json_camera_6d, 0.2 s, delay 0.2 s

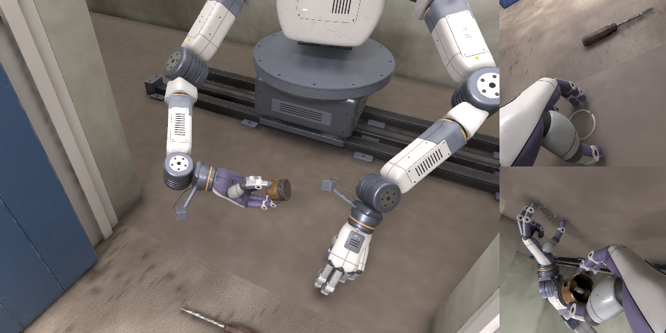R 50 58 800, 89 -12 -43, 42 54 73, 42, tips 15 18 124, 24 74 125, 6 76 126, -10 43 56, -22 41 51. L 178 243 822, -23 66 71, 37 -62 69, 73, tips 15 -3 124, 24 -91 125, 6 -92 125, -10 -40 66, -21 -39 59. Base. Camera 746, 1 -74 -67
{"right": {"position": [0.050, 0.058, 0.800], "rotation": [-0.147, 0.835, -0.530, 0.423, 0.538, 0.729], "gripper": 0.042, "thumb": [0.015, 0.018, 0.124], "index": [0.024, 0.074, 0.125], "middle": [0.006, 0.076, 0.126], "ring": [-0.010, 0.043, 0.056], "little": [-0.022, 0.041, 0.051]}, "left": {"position": [0.178, 0.243, 0.822], "rotation": [-0.899, -0.427, 0.102, 0.371, -0.616, 0.694], "gripper": 0.073, "thumb": [0.015, -0.003, 0.124], "index": [0.024, -0.091, 0.125], "middle": [0.006, -0.092, 0.125], "ring": [-0.010, -0.040, 0.066], "little": [-0.021, -0.039, 0.059]}, "base": [0.000, 0.000, 0.000]}

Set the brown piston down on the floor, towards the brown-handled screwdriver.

{"right": {"position": [0.050, 0.057, 0.800], "rotation": [-0.147, 0.835, -0.530, 0.423, 0.538, 0.729], "gripper": 0.028, "thumb": [0.017, 0.040, 0.119], "index": [0.022, 0.062, 0.123], "middle": [0.006, 0.065, 0.123], "ring": [-0.010, 0.043, 0.056], "little": [-0.021, 0.041, 0.051]}, "left": {"position": [0.178, 0.235, 0.815], "rotation": [-0.899, -0.427, 0.102, 0.371, -0.617, 0.694], "gripper": 0.073, "thumb": [0.015, -0.003, 0.124], "index": [0.024, -0.091, 0.125], "middle": [0.006, -0.091, 0.125], "ring": [-0.010, -0.040, 0.066], "little": [-0.021, -0.039, 0.059]}, "base": [0.000, 0.000, 0.000]}
